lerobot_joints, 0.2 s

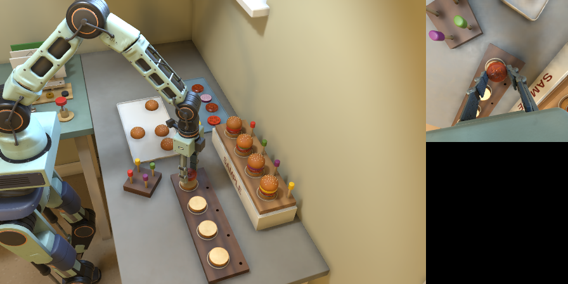R joints -6 40 -16 102 17 40 17, 527 -49 80, 1 1 -100, 59 81 1, 52. Torso joints 427. Base. Camera 426 -918 1044, 15 71 -69, 99 -16 4
{"j1.pos": -6.0, "j2.pos": 39.8, "j3.pos": -15.6, "j4.pos": 102.5, "j5.pos": 16.5, "j6.pos": 39.6, "j7.pos": 17.4, "grip.pos": 38, "t1.pos": 427.2, "forward.pos": 0.0, "left.pos": 0.0, "turn_left.pos": 0.0}

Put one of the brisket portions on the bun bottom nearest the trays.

{"j1.pos": -5.7, "j2.pos": 40.2, "j3.pos": -15.7, "j4.pos": 102.6, "j5.pos": 16.5, "j6.pos": 39.0, "j7.pos": 17.1, "grip.pos": 36, "t1.pos": 427.3, "forward.pos": 0.0, "left.pos": -0.1, "turn_left.pos": 0.0}
